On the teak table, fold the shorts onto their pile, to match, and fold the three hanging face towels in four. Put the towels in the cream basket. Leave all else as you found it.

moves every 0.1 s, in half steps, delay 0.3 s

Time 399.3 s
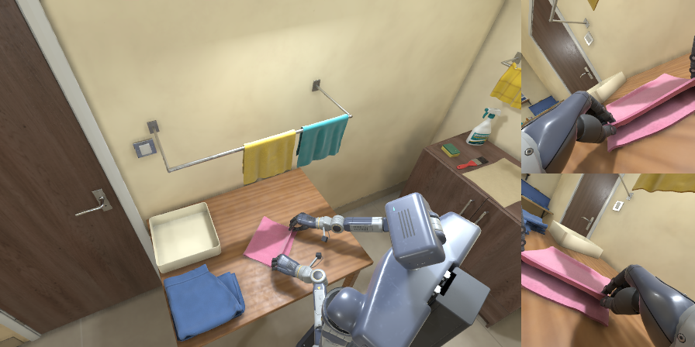C546 R539835476442581508426443534000t516541625i522555627m502549626r487547622l473549610e661787449 L517835429456581540575557466000t515462626i521447626m503449627r488453622l472451609e553809321

hold
L500500497
Ri497475489 Lt505459478i498523489m502514492r500499500
R504496496t503528486i498484493m502495496r500506501l499505500 L503498497t504471486i499514494m501506495r499494501l499495501
R507494496t500502497i499502498m502510500r500513501l497515501 L507494496t501495496i500494500m500488500r499484501l498484501
R507494496t499483499i499514498m501518500r499519500l499520500 L508494494t500513499i500484499m500482498r499478500l499477500
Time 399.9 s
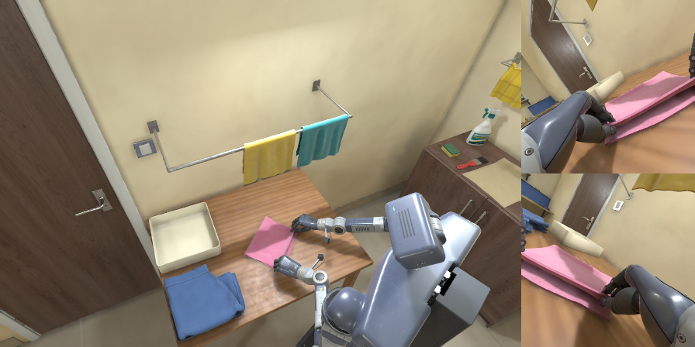C546 R541837475441581508426443534000t516541625i522555627m502549626r487547622l473549610e662786449 L519837429456581540574557465000t515462626i521447626m503449627r488453622l472451609e553809320

R507494496t499480499i499516499m501516500r500515499 L508494494t500518500i499483499m501485499r500483499l501483499
R508492494t500480500i499515499m502517499r501508499 L508494494t500518501i499486499m501489499r501490499
R508492494t500493500i500506500m501508500r501506500l501506499 L507494496t500507500i499495500l501497499
R508494494i500501500m501503500 L507494496m500498500
R505494494i500498500r500503500 L507494496i500501500
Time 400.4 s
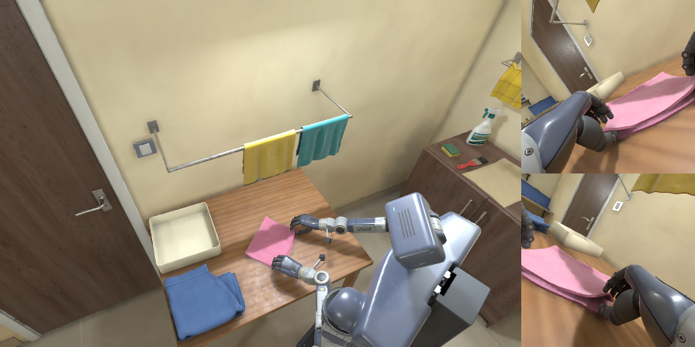C546 R542836475442581508426443534027t515526624i521569625m503566625r487566622l471569610e664786448 L521836428456581540574557465027t515474624i522431625m504432626r487431622l472429610e552809320

R504496496t500501500i500498500m500499500 L504496496
hold
hold
hold
R504494496501502499500 L506492497499498499500
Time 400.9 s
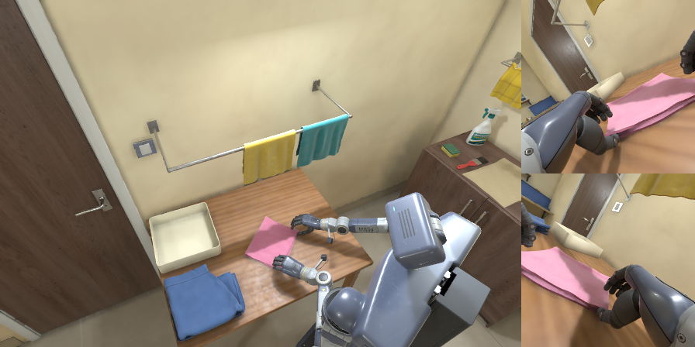C546 R544835474441581508426443534034t515522624i521571625m504571625r488571622l472573609e666786447 L522835427456581540574557465034t515478624i521429625m504429625r487429622l472427609e552809319

R508486491503502494500 L511486494494496497500
R515472487503504489500 L518472492489494495500
R518460487502506483500 L520460491487496490500
R510446493501508479500 L508450494485500486500
R499440499497510477500e448546448 L493442499487504482500
R496438502494512478500 L482438505485508481500
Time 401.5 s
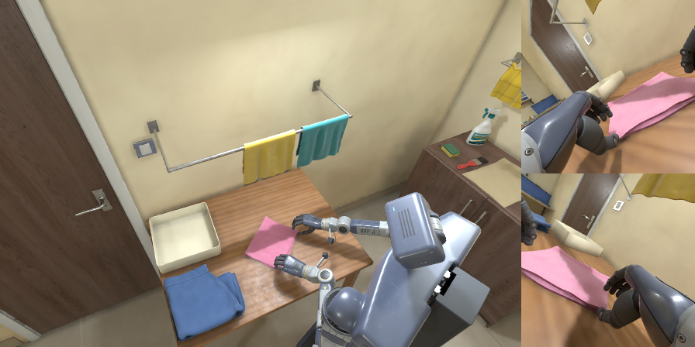C546 R546832472445583510424446535034t515522624i521571625m504571625r488571622l472574609e668792438 L524832427457583535576554465034t515478624i521429625m504429625r487429622l472427609e553809321

R494438503491516478500 L472436509485512481500
R492436506488518478500 L459434514487516479500
R487436507487520479500 L447434518488518481500e539494587
R483438509487520485500 L441438521491520483500
R482446510487518488500 L444448521493522485500
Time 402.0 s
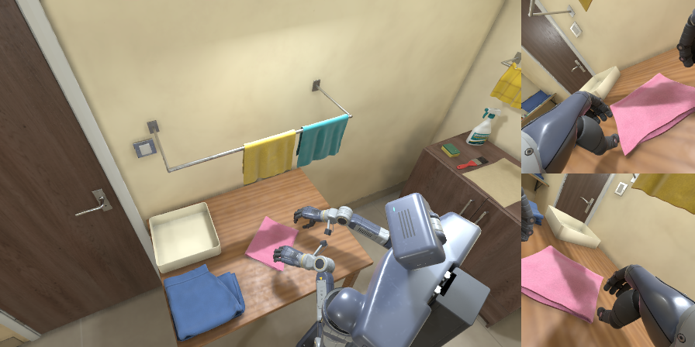C546 R547817473464593511419463545034t515522624i521571625m504571625r488571622l472574609e654803425 L523817427473593525582536455034t515478624i521429625m504429625r487429622l472427609e557810329

R485460507491514492500 L452462515495516490500
R489474503494508495500 L469476509497510494500
R496488499 L484488502499506499500
hold
hold
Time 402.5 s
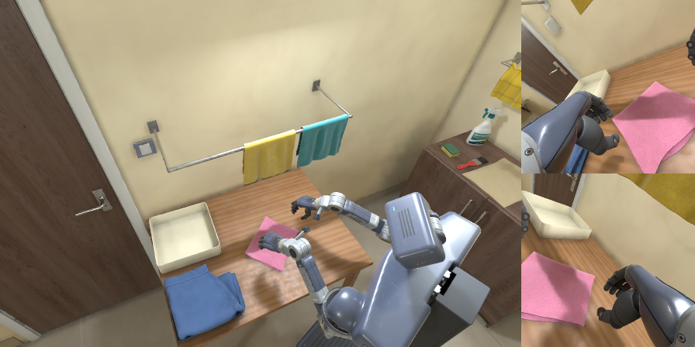C546 R543802475479598504424481562034t515522624i521571625m504571625r488571622l472574609e642796446 L509802433492598520577518439034t515478624i521429625m504429625r487429622l472427609e564806354

hold
hold
hold
R500500500 L501500499
hold
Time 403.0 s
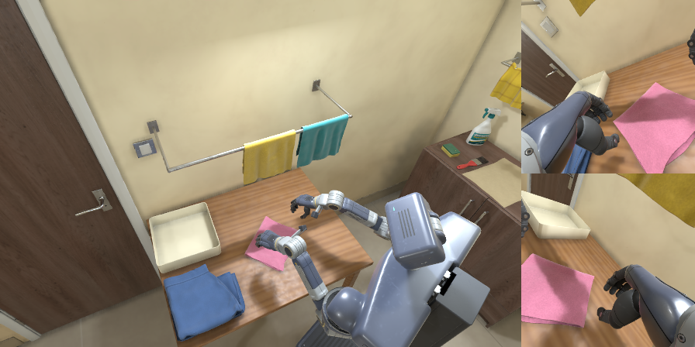C546 R543801475480598503424482563034t515522624i521571625m504571625r488571622l472574609e640795448 L507801433494598519575517436034t515478624i521429625m504429625r487429622l472427609e563805357

L501500499
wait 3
B502505498
B505513493
B509522489
B513531485
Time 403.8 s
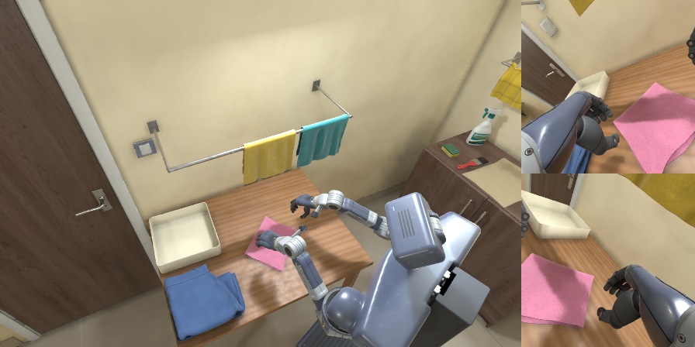C546 R543801476480598503424482563034t515522624i521571625m504571625r488571622l472574609e640795448 L507801433494598519575517436034t515478624i521429625m504429625r487429622l472427609e563805357

B516539481
B519546477
B521551474
B524556472
B526560470
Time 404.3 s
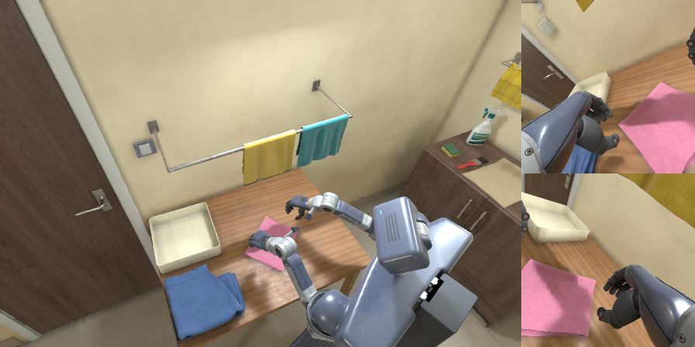C546 R535801473480598504427482566034t515522624i521571625m504571625r488571622l472574609e631795442 L497801433494598520572517433034t515478624i521429625m504429625r487429622l472427609e550805354

B527562469
B527562468
B526562469
B525561470
B524557471
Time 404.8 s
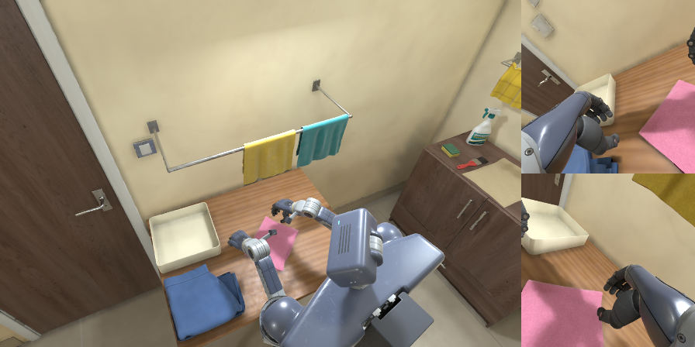C546 R517801470481598506435482574034t515522624i521571625m504571625r488571622l472574609e609795428 L475801433497598520565517426034t515478624i521429625m504429625r487429622l472427609e519805349

B523553473
B520547476
B517541480
B513533483
B510525487
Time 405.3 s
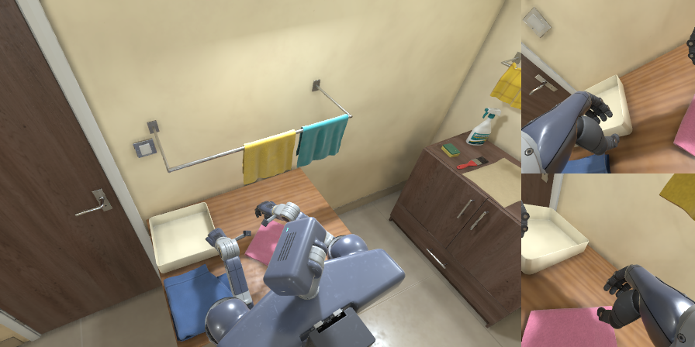C546 R497801468482598509444482581034t515522624i521571625m504571625r488571622l472574609e585795415 L452801436499598520556517419034t515478624i521429625m504429625r487429622l472427609e486805348

B506516492
hold
hold
hold
hold
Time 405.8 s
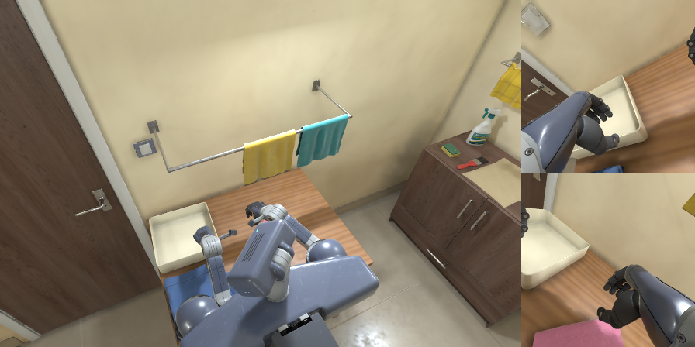C546 R487801467482598510448482584034t515522624i521571625m504571625r488571622l472574609e572795410 L440801439500598520551517416034t515478624i521429625m504429625r487429622l472427609e469805348

hold
hold
hold
hold
hold
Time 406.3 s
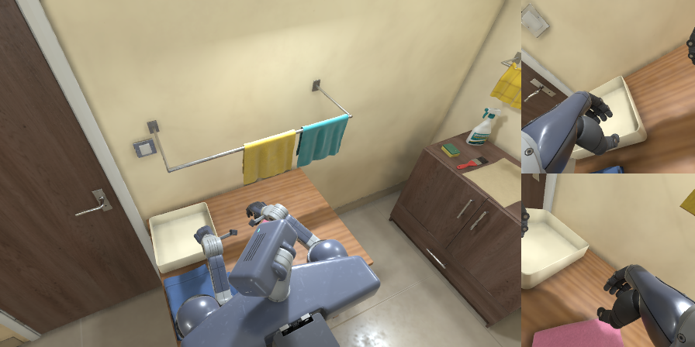C546 R488801468482598510449482584034t515522624i521571625m504571625r488571622l472574609e572795410 L441801439500598520551517416034t515478624i521429625m504429625r487429622l472427609e469805348

R504500496500502500500t500492500i500509500m500508500r500509500l500508500 L504500501500502500500t500507500i500492500m500492500r500492500l500492500
R508500494500504500500t500491500m500509500r500510500l500509500 L507502504500506500500t500509500i500491500m500491500r500491500l500491500
R517500488499508499500 L514504511499514499500
R525502485499512499500i500503500 L522506518499520499500i500497500r500497500l500497500
R536506482497516500500 L530510526499526499500
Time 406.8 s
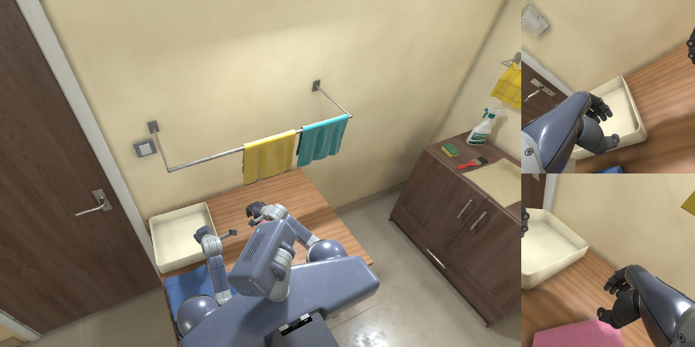C546 R488801468482598510449482584037t515521624i521573625m504573625r488573622l472576609e572795410 L441801439500598520551517415037t515479624i521427625m504427626r487427622l472425609e469805348

R542510479497518500500 L539512531497530497500
R545514479496520499500 L543516533496534499500
R545518479496520499500 L545520531497536500500
R543520480497520497500 L548522531499536499500
R542520479497520497500e493520446 L548522531497534497500
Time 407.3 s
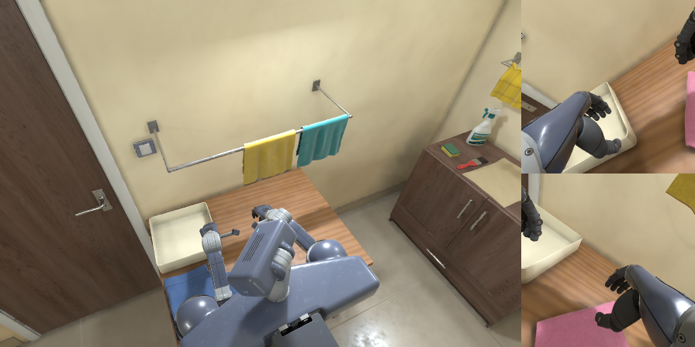C546 R496803464483598510460484590052t515514624i521580625m504580625r488581622l472582609e572799402 L448804445505598517533515407051t515487624i521420625m504420626r487419622l472417609e469804352

R542522479496520499500 L549522530497534500500
R542526482496522499500 L550524528497534500500
R541526483497522497500 L553526525499534499500
R538524486499520499500e453516428 L553526525499534499500
R532522489500518500500e510500466 L549526521500532500500
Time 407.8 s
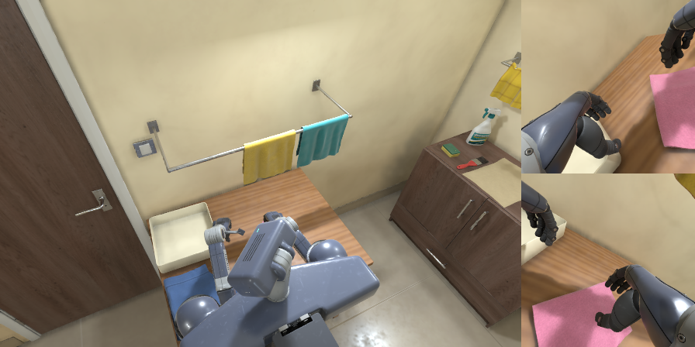C546 R508808459486599509477488597052t515514624i521580625m504580625r488581622l472582609e570806386 L461810454510599511500511401051t515487624i521420625m504420626r487419622l472417609e470801358

R531526488497516500500e565484498 L544526520500528500500
R535534486496518499500e579478503 L549528521499528501500
R536540485496520499500e578472505 L556532523499532501500
R535544486497520500500e578468508 L556538523499534499500
R534546488497520500500e571464509 L556540523499534499500
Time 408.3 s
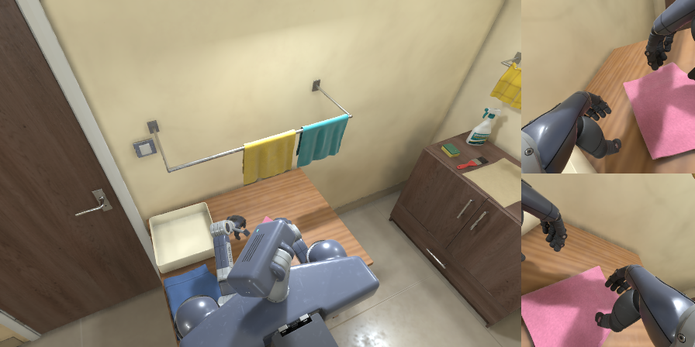C546 R518815456488599510496489599052t515514624i521580625m504580625r488581622l472582609e569807373 L475818461513599505470509405051t515487624i521420625m504420626r487419622l472417609e470798364

R529544489497518500500e557468513 L553536520500530500500
R524538492497516500500e541472514 L546532516501526501500
R518528492497512500500e529480513 L534524510501520501500
R511518494500508500500e519486512 L523514505500512500500
R504508496e510492510 L513508501500506500500
